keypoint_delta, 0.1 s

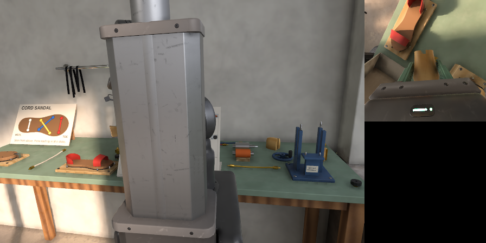R -334 327 1133, -28 94 -21, -41 8 91, 59. Base. Camera 458, -1 25 97, 100 5 0

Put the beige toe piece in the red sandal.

R457506473474503523503498512 B500500500
